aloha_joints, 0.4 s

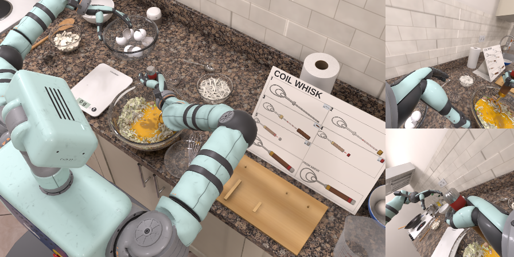R joints 99 20 -112 91 116 41 55, 438 207 243, -27 96 -11, 96 27 -2, 0, tips 18 50 94, 19 33 59, 5 31 56. L joints 48 68 -26 61 151 -92 20, 528 382 270, -23 -70 -68, -95 31 0, 81, tips 13 15 101, 17 -93 102, 4 -94 103. Torso joints 370. Base. Camera -139 -480 1197, 45 37 -81, 61 -79 -2
[0.830, 1.190, -0.446, 1.058, 2.635, -1.612, 0.348, 1.00, 0.013, 0.015, 0.101, 0.017, -0.093, 0.102, 0.004, -0.094, 0.103, 1.729, 0.356, -1.951, 1.587, 2.029, 0.721, 0.966, 0.00, 0.018, 0.050, 0.094, 0.019, 0.033, 0.059, 0.005, 0.031, 0.056, 0.370, 0.000, 0.000, 0.000]

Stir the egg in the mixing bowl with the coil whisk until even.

[0.826, 1.189, -0.446, 1.059, 2.634, -1.609, 0.345, 1.00, 0.013, 0.014, 0.101, 0.017, -0.093, 0.102, 0.003, -0.094, 0.103, 1.723, 0.164, -1.905, 1.280, 2.023, 0.581, 1.119, 0.00, 0.021, 0.061, 0.087, 0.018, 0.032, 0.055, 0.005, 0.035, 0.050, 0.371, 0.000, 0.000, 0.000]
